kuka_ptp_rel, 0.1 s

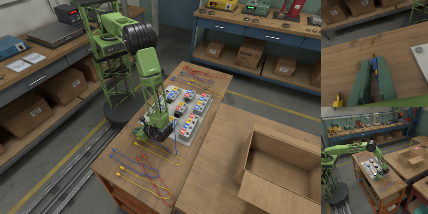R joints 7 73 84 -30 76 -13, 770 -209 10, -74 -39 -55, -46 89 -1, 13. Torso joints 816. Base. Camera 1379 -407 883, -57 37 -73, 55 83 0

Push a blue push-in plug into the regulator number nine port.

PTP_REL {A1 -0.04, A2 -0.61, A3 0.44, A4 0.05, A5 0.14, A6 -0.06}
GRIP(0.2)
